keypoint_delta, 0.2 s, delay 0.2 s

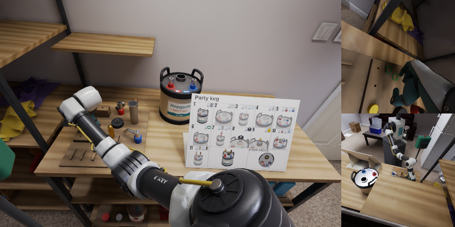R -321 566 547, 21 96 17, -88 10 47, 22, tips 16 20 107, 17 71 108, 6 43 75, -10 40 66, -21 40 59. Base. Head -56 38. Camera 609, 5 65 76, 100 -7 0

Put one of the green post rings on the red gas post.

R504506527457513473465505471t501503500i501498500m500500500r500500499l500500500 B500500500
